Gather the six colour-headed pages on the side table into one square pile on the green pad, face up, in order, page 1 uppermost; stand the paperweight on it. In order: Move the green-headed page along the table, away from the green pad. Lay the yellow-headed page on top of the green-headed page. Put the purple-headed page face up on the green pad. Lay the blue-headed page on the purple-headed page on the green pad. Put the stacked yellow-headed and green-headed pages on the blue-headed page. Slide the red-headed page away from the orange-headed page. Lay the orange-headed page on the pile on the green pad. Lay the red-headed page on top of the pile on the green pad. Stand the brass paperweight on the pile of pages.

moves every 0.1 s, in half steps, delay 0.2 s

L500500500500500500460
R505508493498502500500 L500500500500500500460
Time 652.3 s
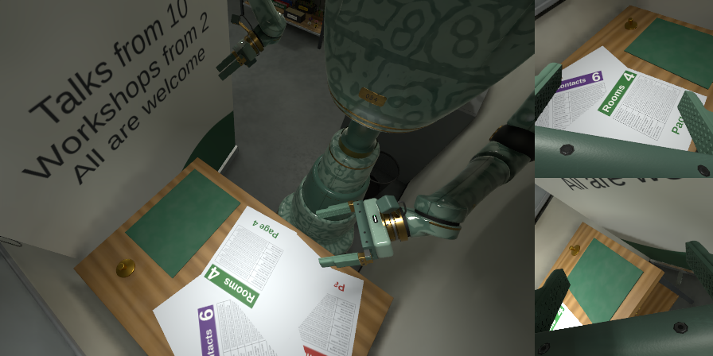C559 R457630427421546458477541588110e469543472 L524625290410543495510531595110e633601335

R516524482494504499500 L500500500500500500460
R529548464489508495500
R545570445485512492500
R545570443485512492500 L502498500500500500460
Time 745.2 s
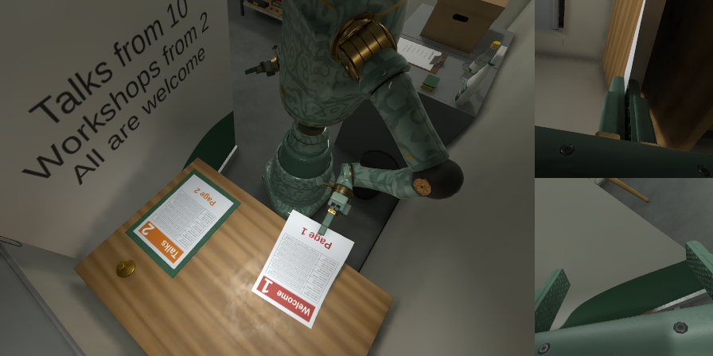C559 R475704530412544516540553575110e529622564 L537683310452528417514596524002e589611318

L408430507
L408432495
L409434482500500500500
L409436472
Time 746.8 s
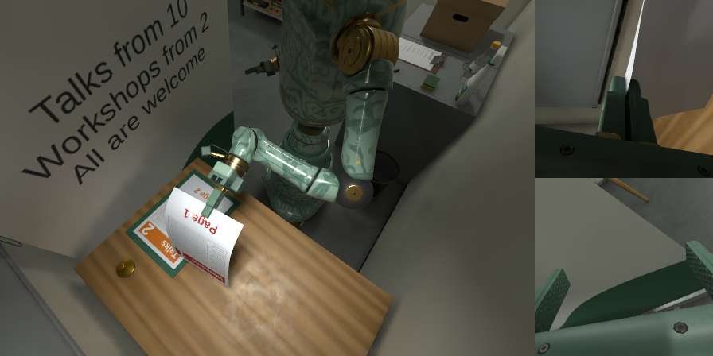C559 R475704530412544516540553575110e529622564 L453640308452529417514596525002e541632323

L387504530500512498500
L385504530502514500500
L391510531502514500500
L420536535506510497500
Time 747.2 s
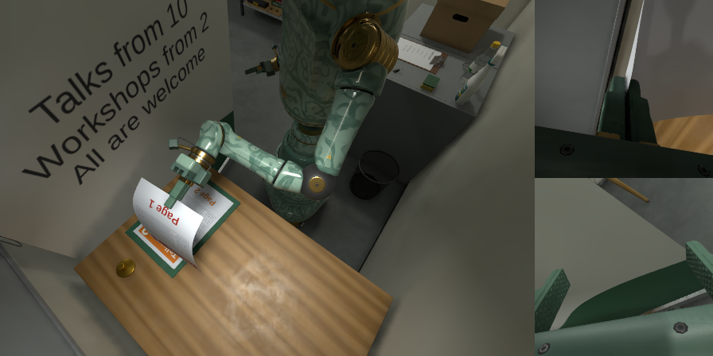C559 R475704530412544516540553575110e529622564 L429640314448529420517596524002e522631330

L459562542507508495500
L508572557507504495500
L544568573507502495500
L559566579509500493500
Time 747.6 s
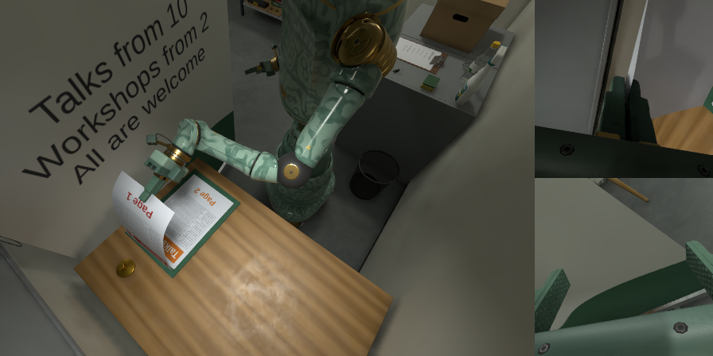C559 R475704530412544516540553575110e529622564 L415646320443533424520594526002e514630335

L559570575511500492500
L554582567511500490500
L549592560513500490500
L541598551515498490500
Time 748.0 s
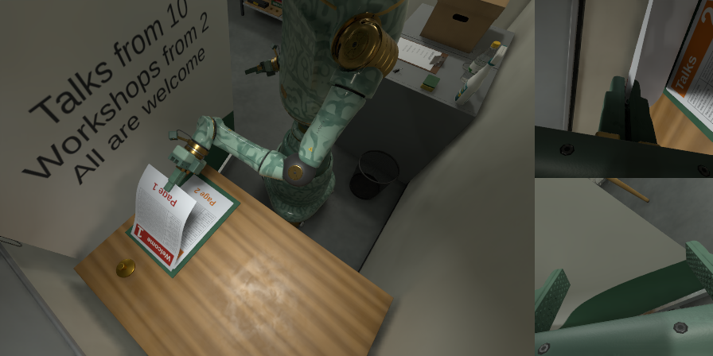C559 R475704530412544516540553575110e529622564 L425660336444540428524592532002e520639341

L534602544516500488500
L527598537514500488500
L525590533514500488500
L525580531515500490500
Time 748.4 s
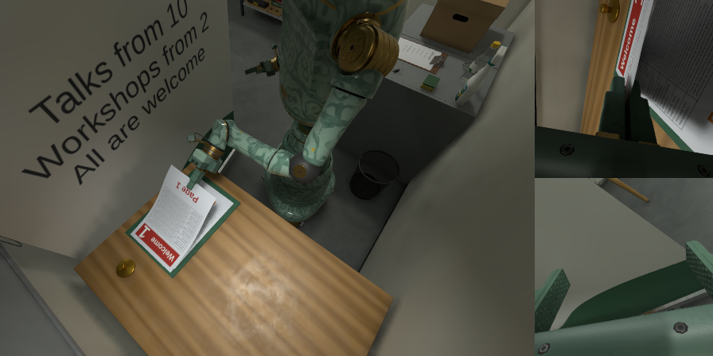C559 R475704530412544516540553575110e529622564 L435683347448552432532585542002e525647348

L525572531513500490500
L522562527509500493500
L517552522507500495500
L510530513
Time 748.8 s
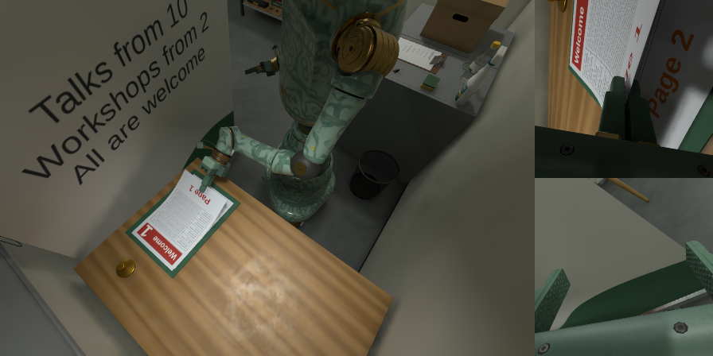C559 R475704530412544516540553575110e529622564 L439699354452562437537579549002e526649353

L505510503
hold
hold
hold
